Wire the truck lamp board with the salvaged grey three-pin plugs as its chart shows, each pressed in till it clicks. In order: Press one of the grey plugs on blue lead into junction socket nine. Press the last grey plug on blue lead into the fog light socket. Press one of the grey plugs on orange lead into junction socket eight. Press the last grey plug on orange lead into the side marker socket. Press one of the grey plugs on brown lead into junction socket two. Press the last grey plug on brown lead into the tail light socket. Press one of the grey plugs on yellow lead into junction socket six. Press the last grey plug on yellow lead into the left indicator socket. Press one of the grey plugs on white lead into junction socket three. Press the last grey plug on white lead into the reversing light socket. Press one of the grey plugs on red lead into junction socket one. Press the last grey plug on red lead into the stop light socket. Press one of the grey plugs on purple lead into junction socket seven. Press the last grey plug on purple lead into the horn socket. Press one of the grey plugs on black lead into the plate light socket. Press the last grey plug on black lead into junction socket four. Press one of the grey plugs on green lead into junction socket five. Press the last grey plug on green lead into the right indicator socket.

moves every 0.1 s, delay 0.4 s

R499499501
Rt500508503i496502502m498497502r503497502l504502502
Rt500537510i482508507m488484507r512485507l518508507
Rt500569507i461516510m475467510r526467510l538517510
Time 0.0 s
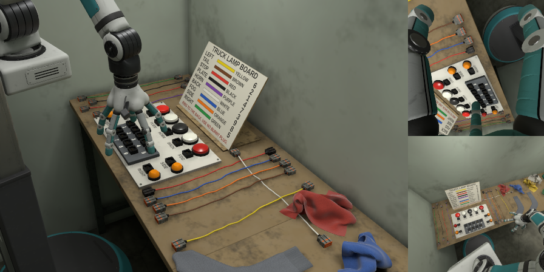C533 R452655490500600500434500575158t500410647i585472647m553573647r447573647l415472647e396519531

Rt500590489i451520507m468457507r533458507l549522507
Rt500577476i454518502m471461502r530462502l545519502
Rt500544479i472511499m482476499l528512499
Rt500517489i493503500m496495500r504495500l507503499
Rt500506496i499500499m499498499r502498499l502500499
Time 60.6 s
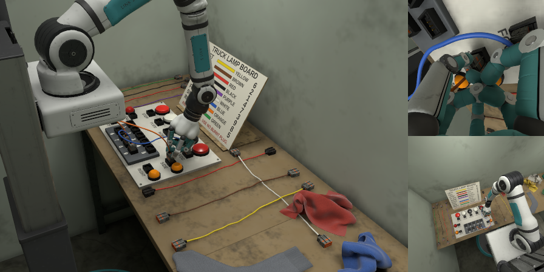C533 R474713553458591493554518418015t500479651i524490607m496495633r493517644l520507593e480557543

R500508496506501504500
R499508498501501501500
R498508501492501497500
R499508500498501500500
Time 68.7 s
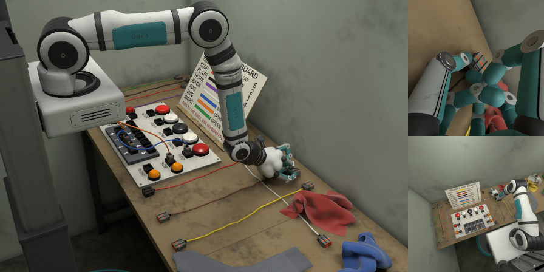C533 R576722538578556527547475415015t500478651i525492608m496495633r495517644l520507593e501588516

R499488499
R499476499
R499462499
R499452499500501500500
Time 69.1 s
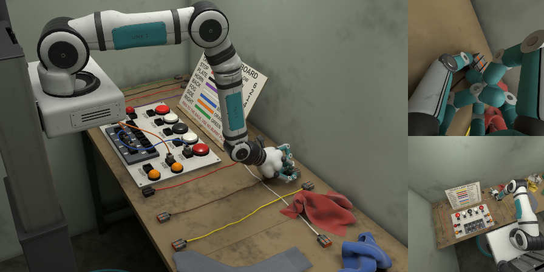C533 R576722538578556527547475415015t500478651i525492608m496495633r494517644l520507593e501588516

R499443499500504503500
R499437500501506506500
R498434500502507506500
R498434499502507505500
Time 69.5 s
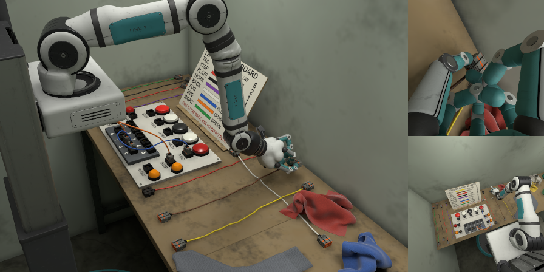C533 R576710538578556527546475415015t500478651i525492608m496495633r494517644l520507593e500579516

R498434498502506504500
R495435499503506504500
R484440503505506507500
R471449507505506510500
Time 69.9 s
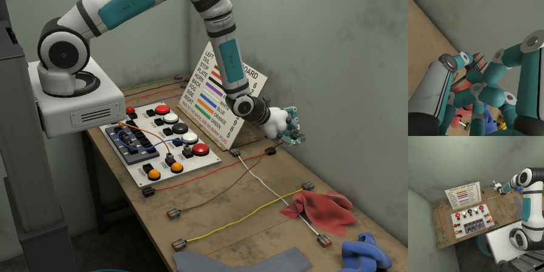C533 R575683538576561521540480411015t500478651i525492608m496495633r494517644l520507593e490553516

R457472512504504514500
R447496516502502517500
R443509518501500518500
R442514519501499518500
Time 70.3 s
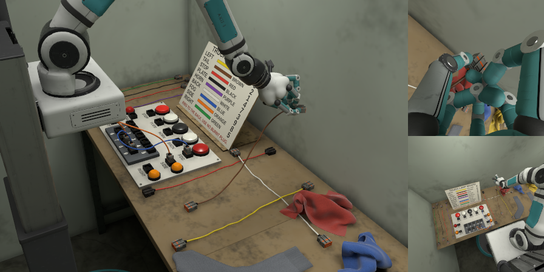C533 R570656538572567518534488407015t500478651i525492608m496495633r494517644l520507593e473531513

R442515518500499519500
R441515518500499519500
R441515519499499519500
R442516520499498519500
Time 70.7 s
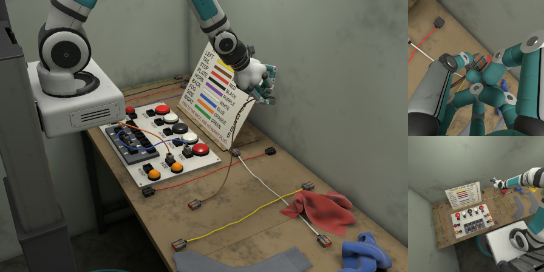C533 R547655545555582518533499406015t500478651i525492608m496495633r494517644l520507593e458521513

R443516520498497519500
R443517521497497519500
R443517523497496520500
R444518526496495520500
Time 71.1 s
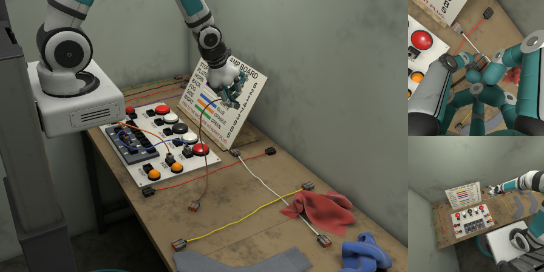C533 R521662553530594518533507406015t500478651i525492608m496495633r494517644l520507593e452518516

R447519529496494519500
R448520531495494518500
R449521532495494518500
R449521533495493517500
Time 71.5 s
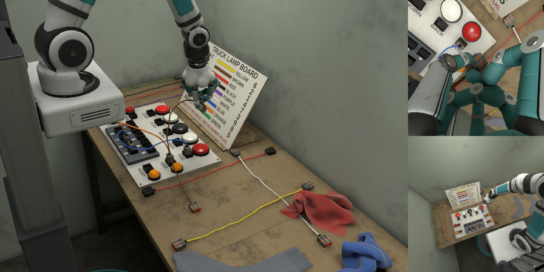C533 R495670563502599514535512407015t500479651i525492608m496495633r494517644l520507593e451520523

R449521534494493516500
R448521534494493516500
R448523533493493517500
R450525532493494517500
